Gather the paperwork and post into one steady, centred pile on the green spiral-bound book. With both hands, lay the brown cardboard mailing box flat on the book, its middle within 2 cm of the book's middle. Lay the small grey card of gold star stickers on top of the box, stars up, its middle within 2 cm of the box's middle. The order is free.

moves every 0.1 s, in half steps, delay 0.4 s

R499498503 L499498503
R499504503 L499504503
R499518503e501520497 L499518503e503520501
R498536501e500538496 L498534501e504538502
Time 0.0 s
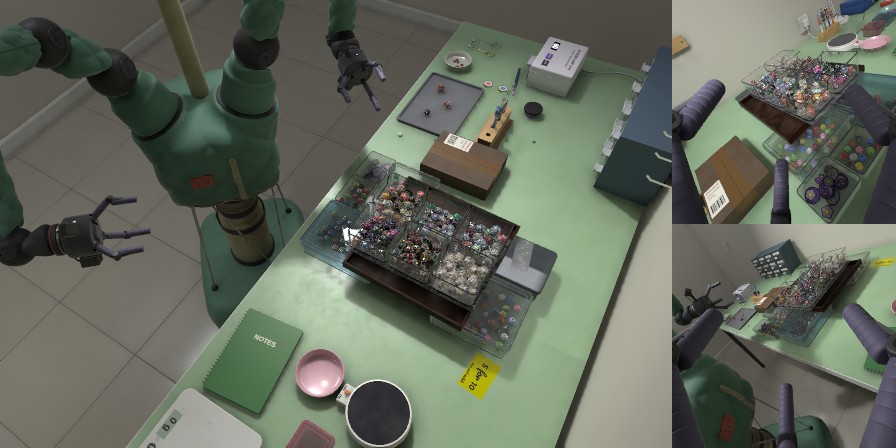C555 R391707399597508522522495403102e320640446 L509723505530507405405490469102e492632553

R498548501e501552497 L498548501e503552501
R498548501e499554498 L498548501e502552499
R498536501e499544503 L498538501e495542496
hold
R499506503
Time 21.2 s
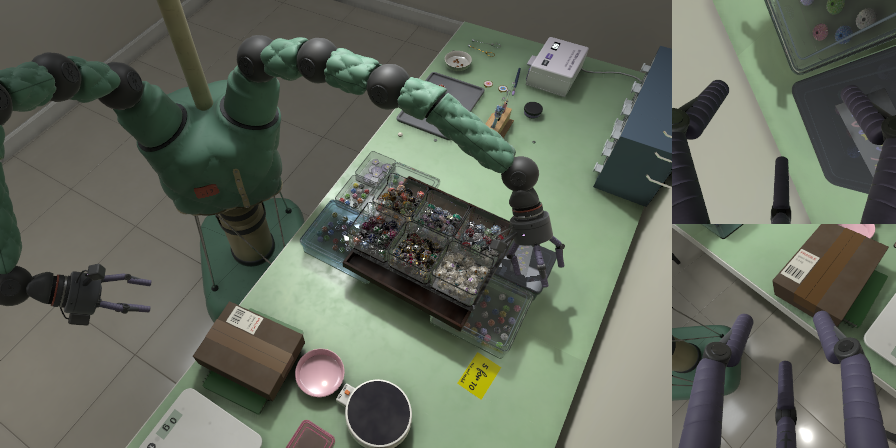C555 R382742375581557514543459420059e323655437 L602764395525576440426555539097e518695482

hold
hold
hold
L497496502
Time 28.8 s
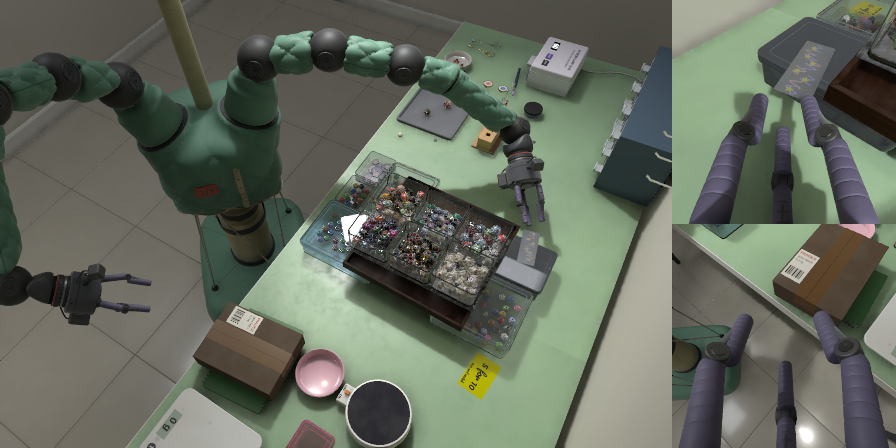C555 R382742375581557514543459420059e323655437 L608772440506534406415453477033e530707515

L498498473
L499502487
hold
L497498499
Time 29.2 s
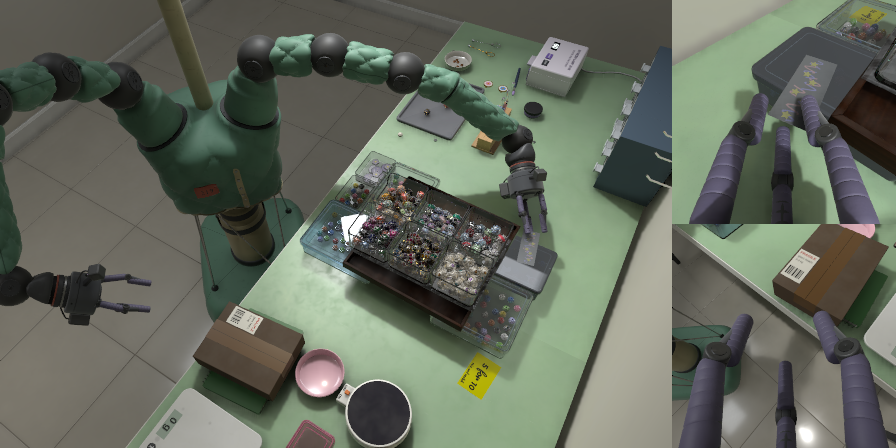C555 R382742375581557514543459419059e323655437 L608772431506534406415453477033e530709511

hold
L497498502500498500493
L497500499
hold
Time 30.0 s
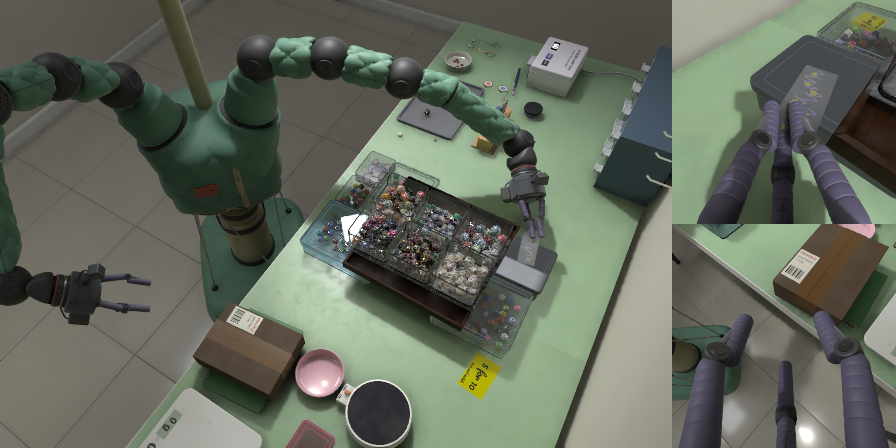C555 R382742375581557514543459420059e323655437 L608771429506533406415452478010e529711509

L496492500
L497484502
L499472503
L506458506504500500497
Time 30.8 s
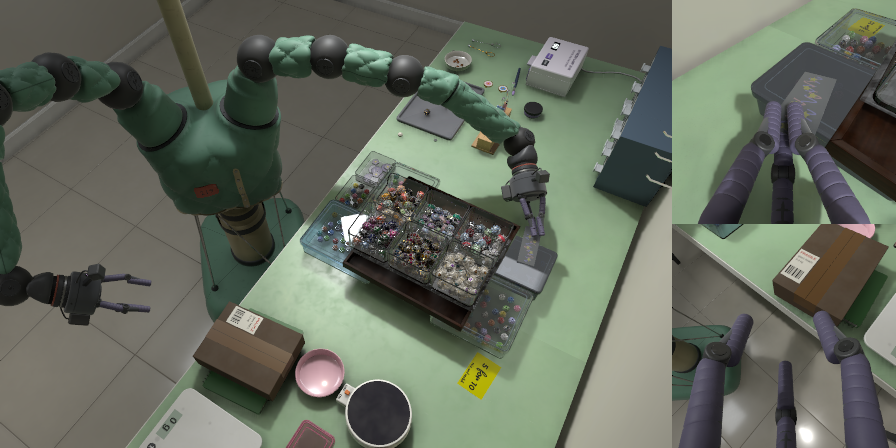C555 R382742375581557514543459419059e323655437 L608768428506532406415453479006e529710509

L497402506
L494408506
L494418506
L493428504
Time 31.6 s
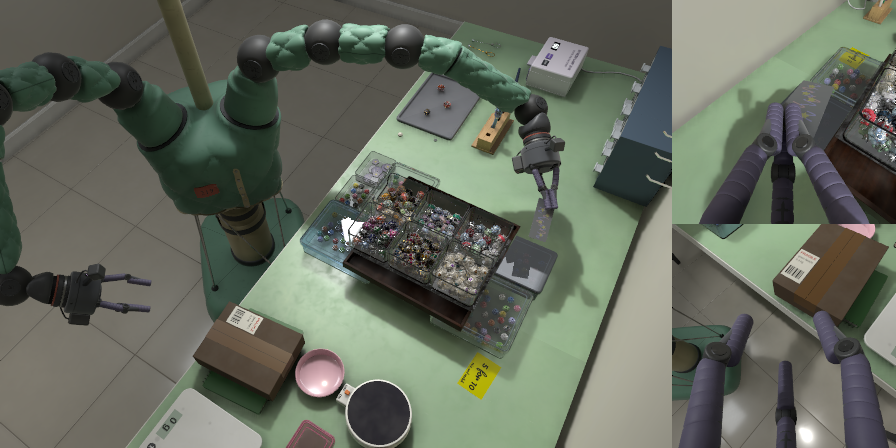C555 R382742375581557514543459420059e323655437 L610743431506534406415453477003e529690511

hold
L469494490500502500500
L439492478502504499500
L403490464502508499500
L382490456502508499500
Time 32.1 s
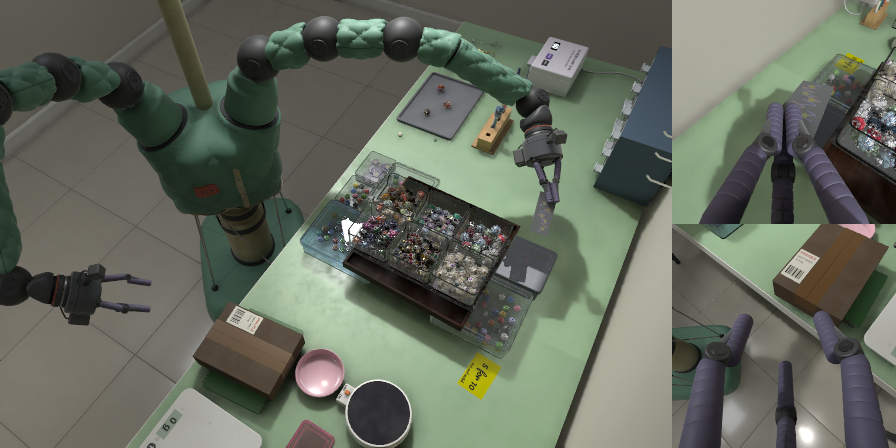C555 R382742375581557514543459420059e323655437 L609739431506534406415453477003e528686512

L370490451503510501500
L363492448503510501500
L360490447503512501500
L360490447503512501500
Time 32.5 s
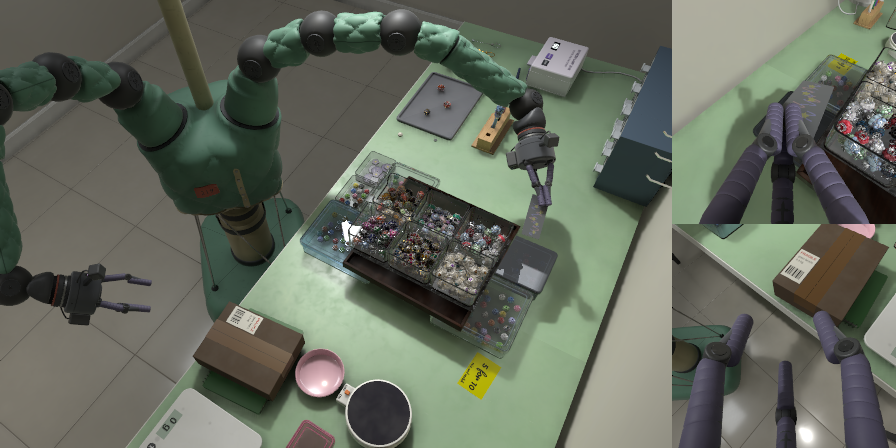C555 R382742375581557514543459420059e323655437 L602739428505534406414453479003e525679512

L360490447503512501500
L361490449503512498500
L361490449503512498500
L361490449502512499500
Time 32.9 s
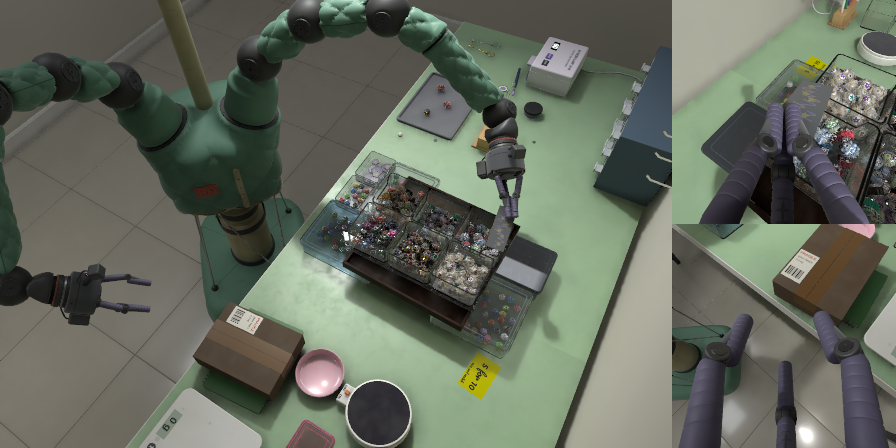C555 R382742375581557514543459420059e323655437 L581738419500535407413454483003e518666510

L360490447503512501500
L360490447503512501500
L360490447503512501500
L361490449502512499500
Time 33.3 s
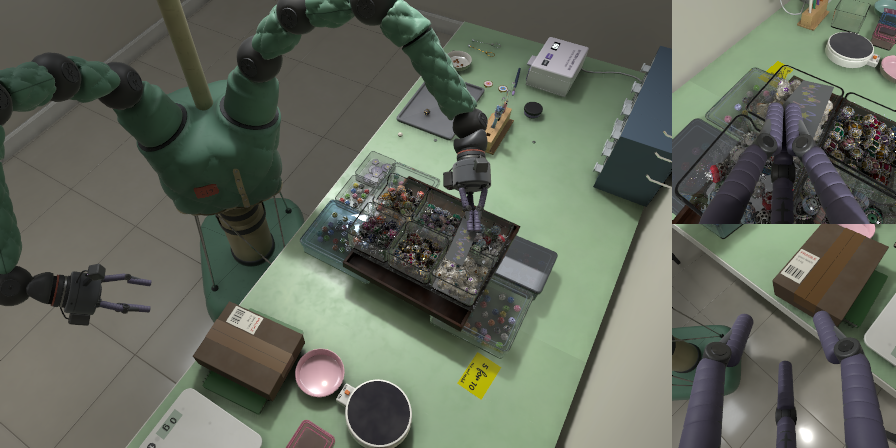C555 R382742375581557514543459420059e323655437 L559737411494537407412454487003e510657507

L361490449502512499500
L361490449502512499500
L361494449503512501500
L361496449503512501500
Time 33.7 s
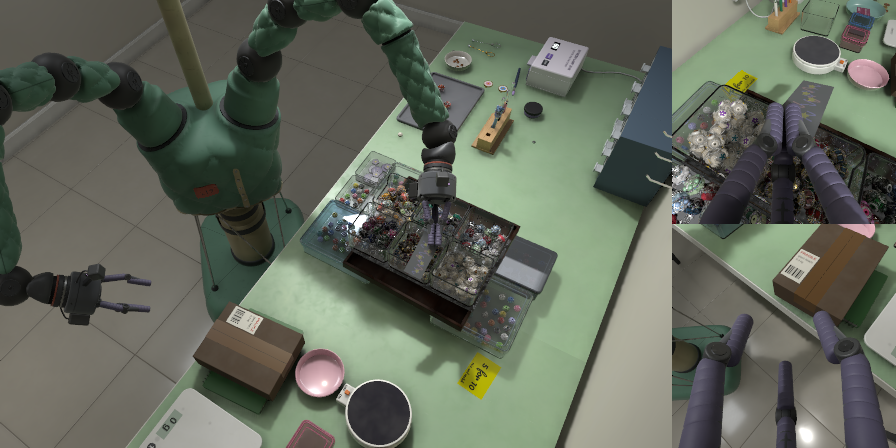C555 R382742375581557514543459419059e323655437 L537736402489538408411454492003e503651505

L361502449503512501500
L363508448502510499500
L363514448502510499500
L364520450502510499500
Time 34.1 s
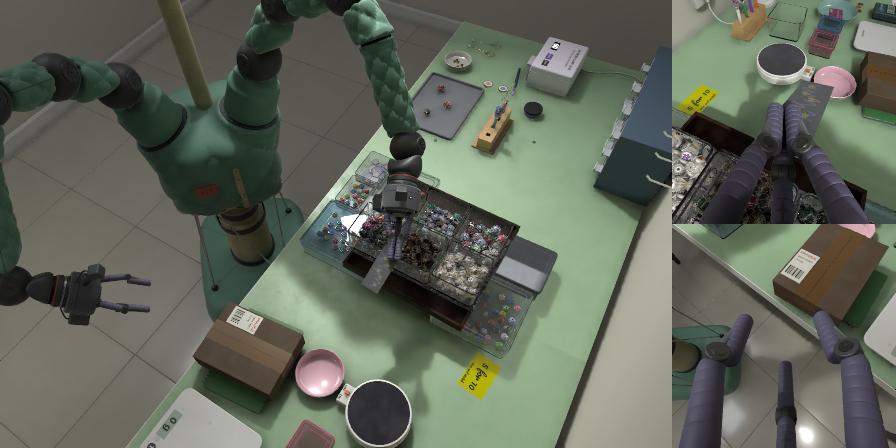C555 R382742375581557514543459420059e323655437 L515735393483540410411455497003e496647501

L365526451503512501500
L367532450503512501500
L368536452503510501500
L370540451502510499500
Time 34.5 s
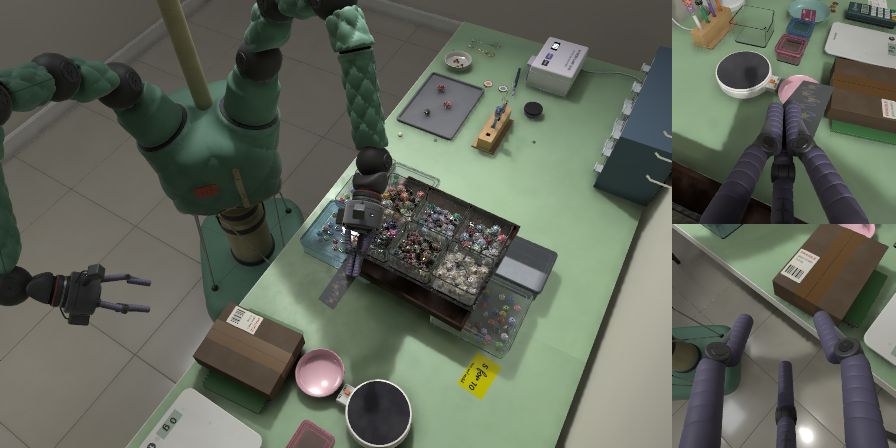C555 R382742375581557514543459419059e323655437 L493736384478541412411455502003e489647495

L373540453502510499500
L379540455500510500500
L393542460500508500500
L412548468500508500500
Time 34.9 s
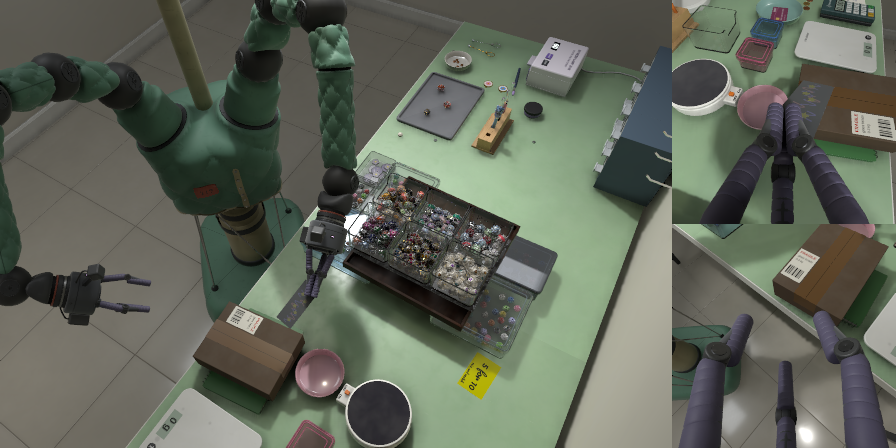C555 R382742375581557514543459419059e323655437 L471742375472543414411455506003e483650487

L438554481
L463556489
L482550497
L495540499
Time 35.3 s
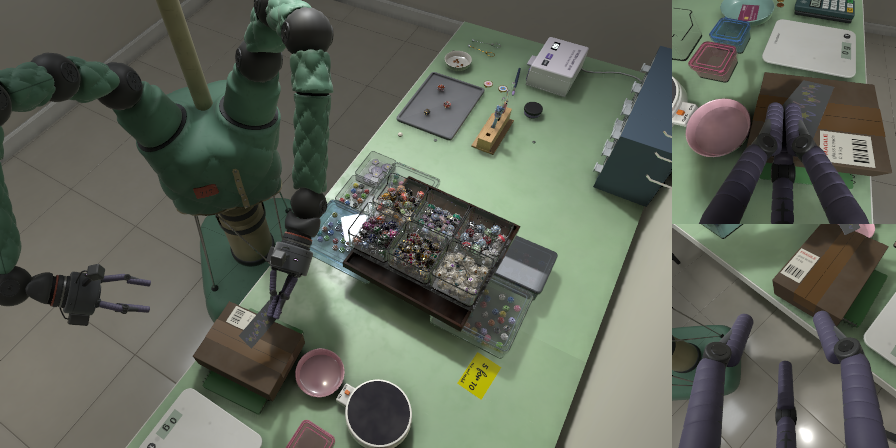C555 R382742375581557514543459419059e323655437 L451749368468543416411455511003e476656477

L499524503
L501510502
hold
hold
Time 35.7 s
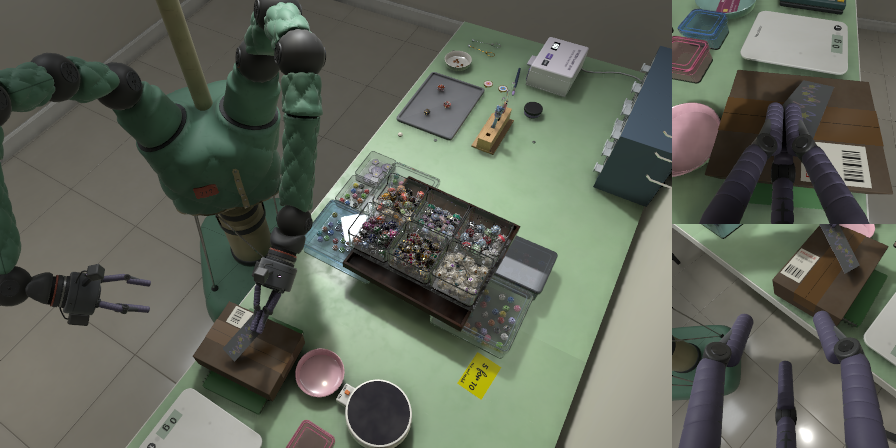C555 R382742375581557514543459419059e323655437 L443758364466544417412455513003e473663471

hold
hold
hold
L502496503
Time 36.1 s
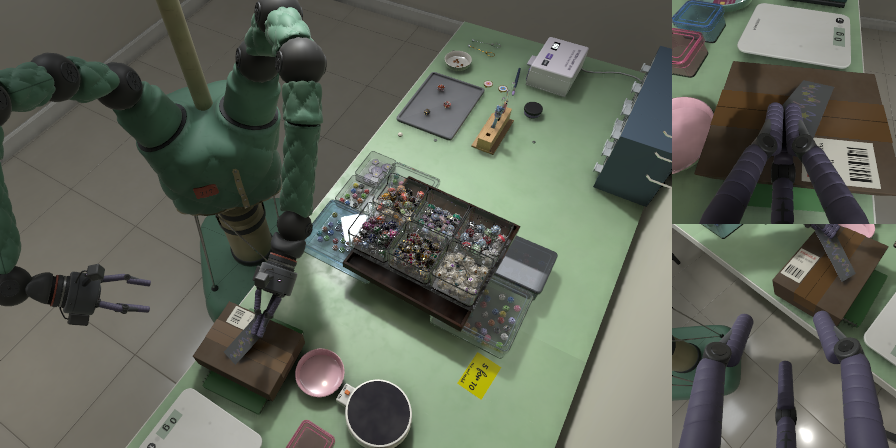C555 R382742375581557514543459419059e323655437 L443761364466543417412455513003e473666469

hold
L504498502
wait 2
L501496502
hold
L499496503500500500506
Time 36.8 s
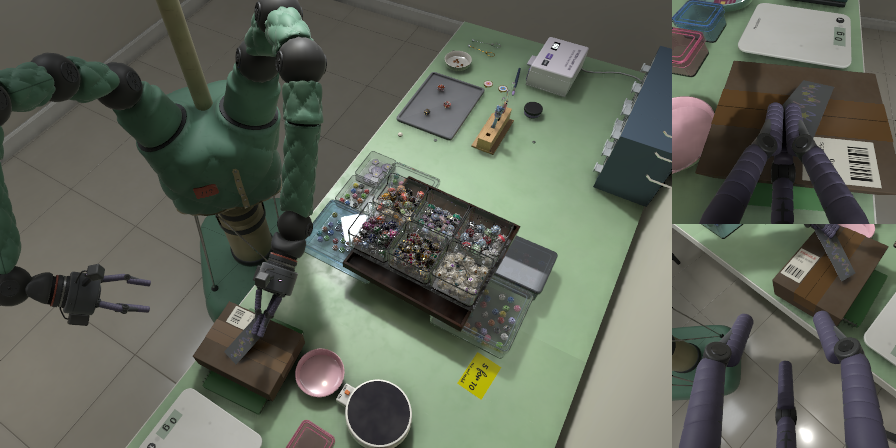C555 R382742375581557514543459419059e323655437 L443761365466544417412455513003e473666469

hold
hold
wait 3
L501498502500500500512
L501502502
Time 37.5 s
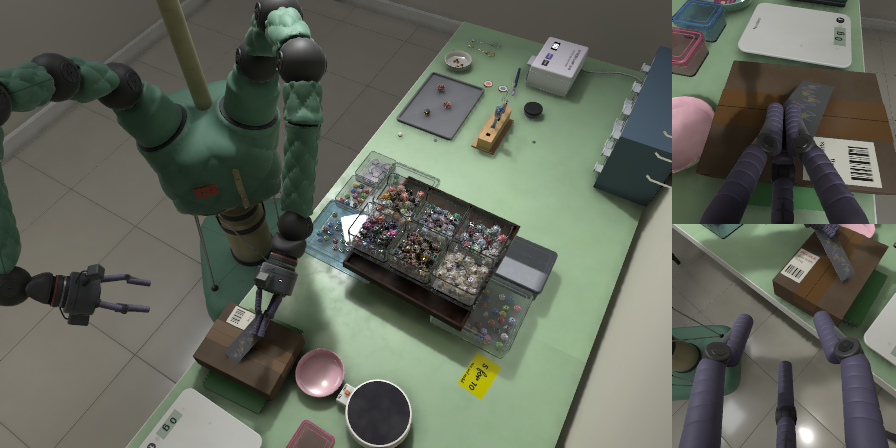C555 R382742375581557514543459419059e323655437 L443761365466544417412455513004e473666469

L501506502
L501508502
L503508505
L513504514
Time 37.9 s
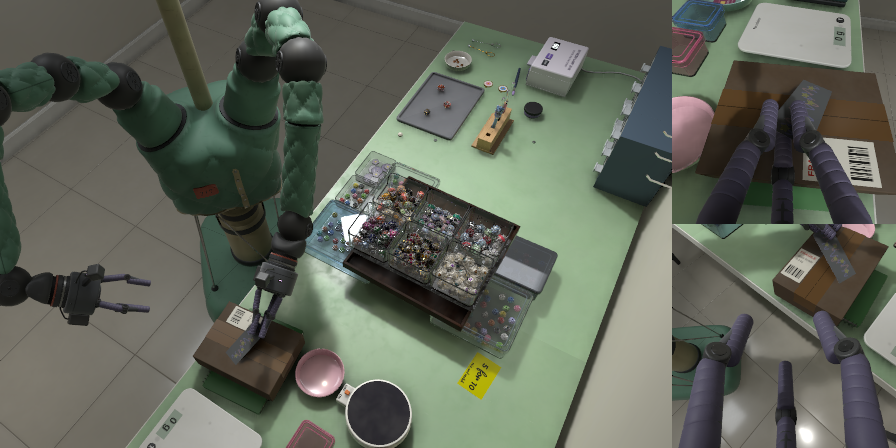C555 R382742375581557514543459419059e323655437 L443761365466544417412455513019e473666469

L526500524
L544492539
L556482548500500500504
L556456548
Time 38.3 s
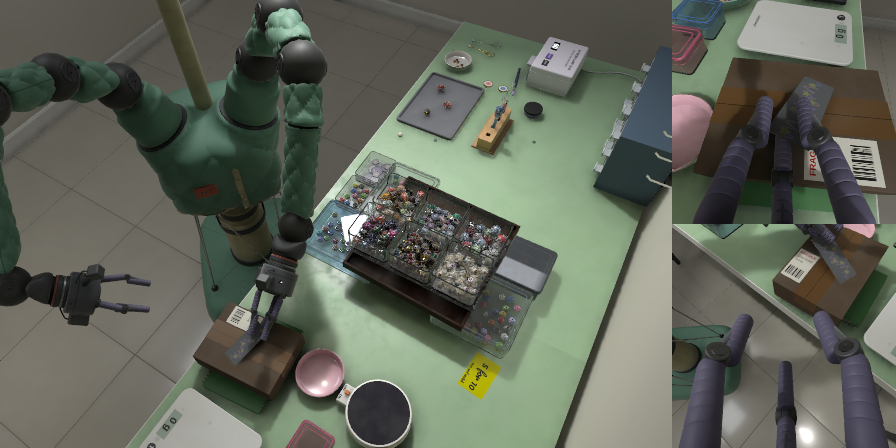C555 R382742375581557514543459419059e323655437 L443763364466544417412455513024e473667469

L548428544500500500508
L543404538
L539396535500500500513
L540398537
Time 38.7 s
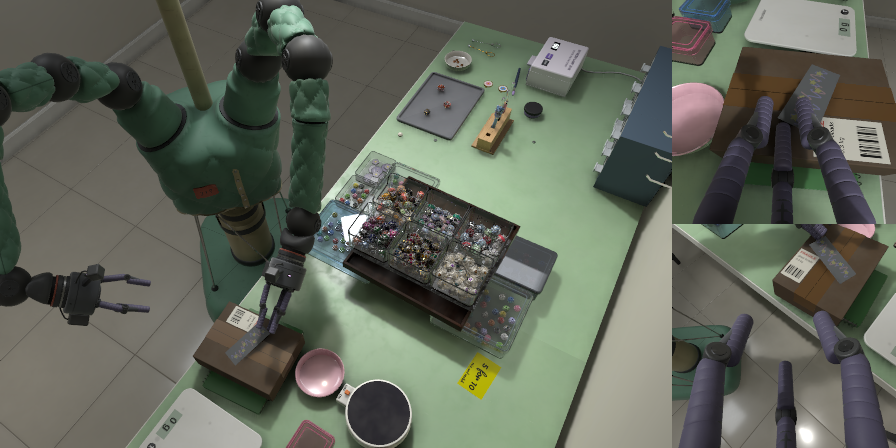C555 R382742375581557514543459419059e323655437 L449763369466544417412455512024e476665472

L540406537500500500503
L539416535
L533430529
L521452520
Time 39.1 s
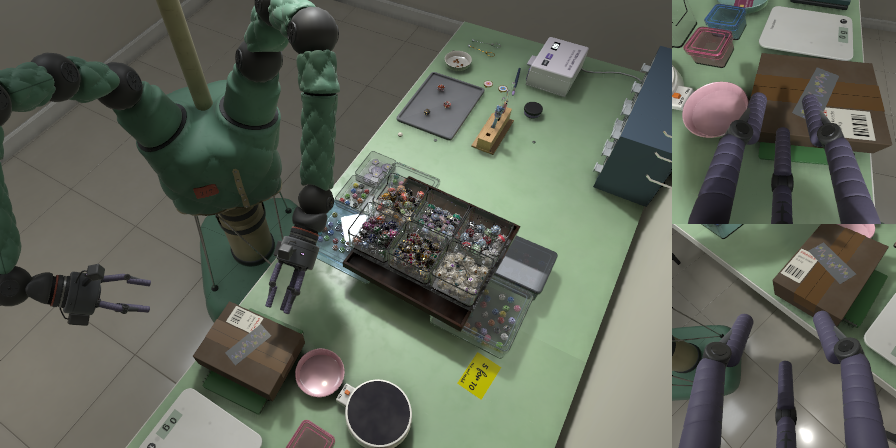C555 R382742375581557514543459419059e323655437 L456750376466544417411455512037e480655482

hold
L503490505
hold
hold
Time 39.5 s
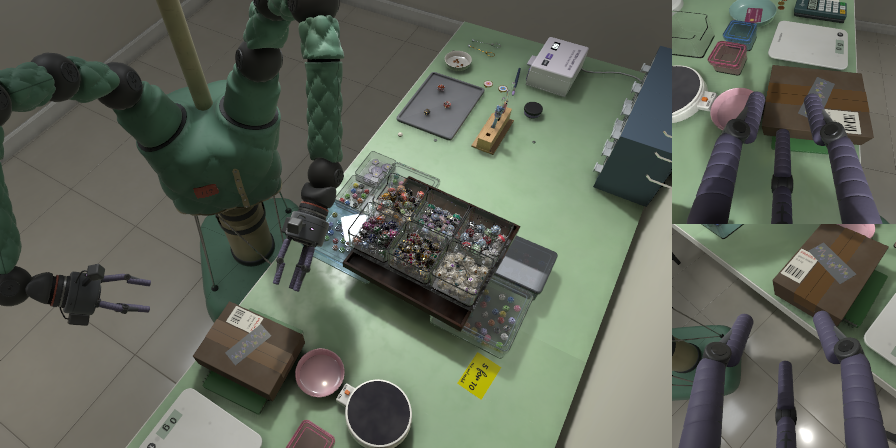C555 R382742375581557514543459420059e323655437 L463736381466544416411455512040e481645491

hold
hold
hold
hold
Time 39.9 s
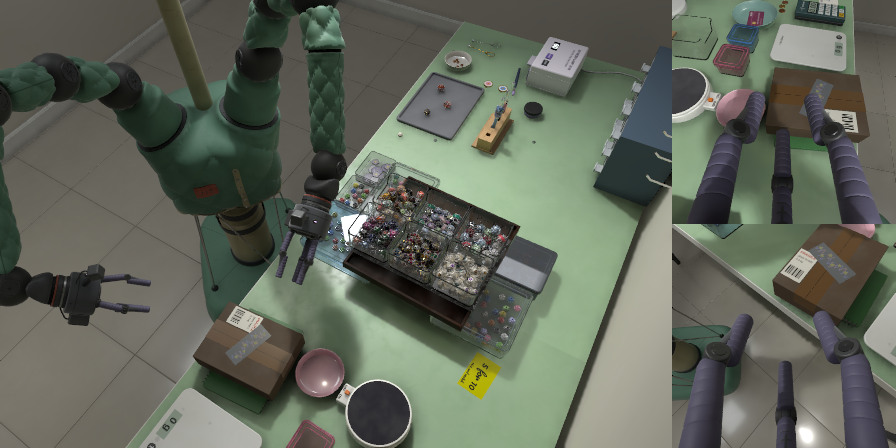C555 R382742375581557514543459419059e323655437 L464734382466544417411455512040e481643493

hold
hold
hold
hold
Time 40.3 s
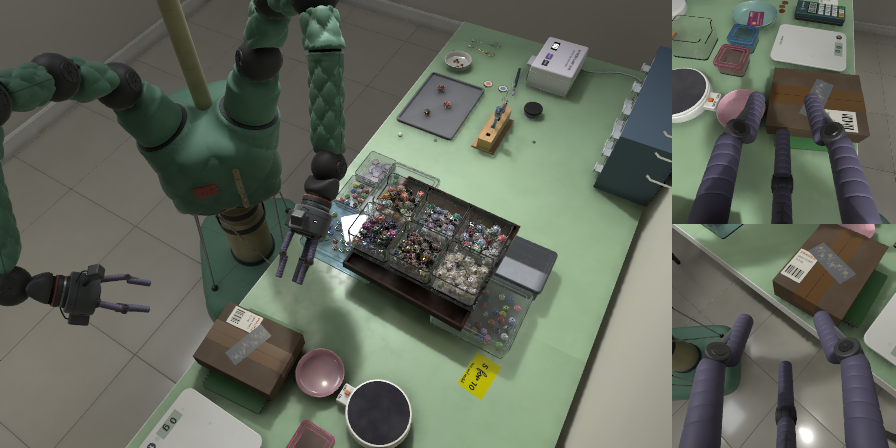C555 R382742375581557514543459419059e323655437 L464734382466544417411455512040e481643493

hold
hold
hold
hold
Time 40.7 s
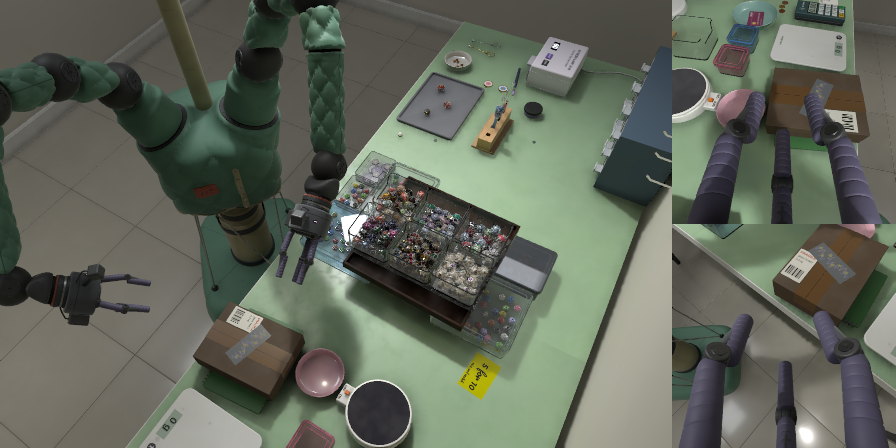C555 R382742375581557514543459419059e323655437 L464734382466544417411455512040e481643493

done
